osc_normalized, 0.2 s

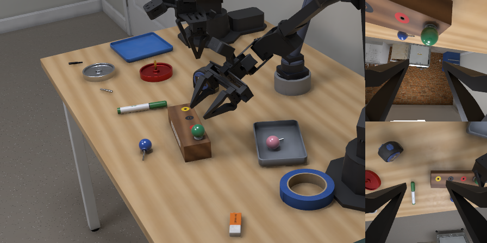R 288 14 907, 3 -3 -100, 8 100 -3, 66. L 340 191 838, 86 15 -48, -19 98 -4, 56. Camera 732 1346 1516, -25 -83 -50, -94 33 -8

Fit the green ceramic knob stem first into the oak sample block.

[0.000, 0.000, 0.000, 0.000, 0.000, 0.000, -1.00, -0.020, 0.000, 0.165, -0.006, -0.001, 0.002, -0.70]
